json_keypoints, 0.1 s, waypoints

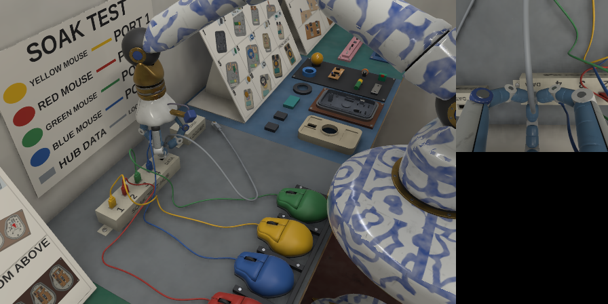R 611 54 67, -9 -2 -100, 51 86 -6, 10, tips 0 -14 133, 12 9 133, -8 5 129. Base. Camera 131 616 675, 37 -66 -65, -87 -49 0
{"arm": {"points": [622.0, 56.1, 186.9, 603.5, 41.0, 68.3, 618.5, 66.4, 66.4], "thumb": [0.0, -13.6, 133.0], "index": [12.2, 8.5, 133.2], "middle": [-8.5, 5.3, 129.3]}, "base": [0.0, 0.0, 0.000]}

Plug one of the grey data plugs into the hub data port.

{"arm": {"points": [630.8, 58.9, 180.8, 613.8, 47.1, 62.1, 624.1, 64.5, 60.6], "thumb": [0.0, -2.6, 126.0], "index": [-0.8, -0.5, 123.2], "middle": [-1.5, 1.3, 124.3]}, "base": [0.2, 0.5, 0.000]}
